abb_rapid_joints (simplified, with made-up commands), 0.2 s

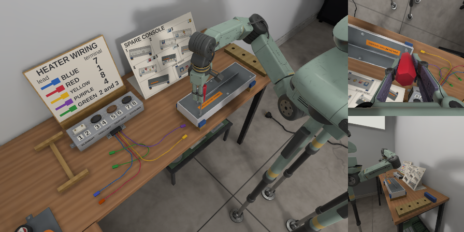R joints 9 109 -64 111 -59 107 -99, 466 299 220, -3 -3 -100, -50 87 -2, 28. Torso joints 619. Base. Camera -41 705 960, 51 -28 -81, -51 -86 -2
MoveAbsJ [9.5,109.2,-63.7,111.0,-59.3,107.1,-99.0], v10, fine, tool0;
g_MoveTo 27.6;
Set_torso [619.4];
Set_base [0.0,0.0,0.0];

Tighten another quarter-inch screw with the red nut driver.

MoveAbsJ [8.4,109.3,-63.6,111.2,-59.9,107.9,-124.8], v30, fine, tool0;
g_MoveTo 0.0;
Set_base [0.1,0.0,0.0];
